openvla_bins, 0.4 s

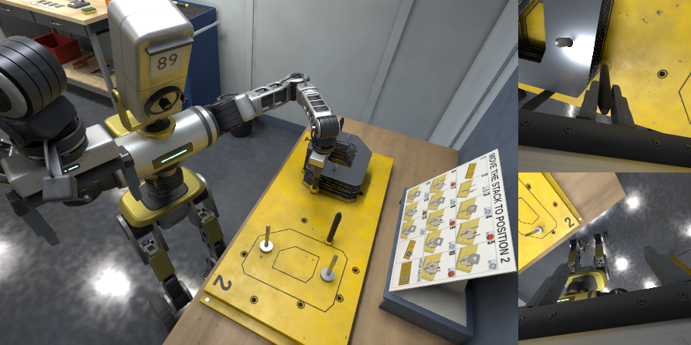R -238 58 423, -4 71 70, -74 45 -50, 110. L 200 -6 982, 4 59 81, -45 73 -51, 18. Base. Camera 814, 4 -71 -70

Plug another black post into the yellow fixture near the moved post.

128 128 128 128 128 128 255 132 131 112 129 128 128 0 128 128 128
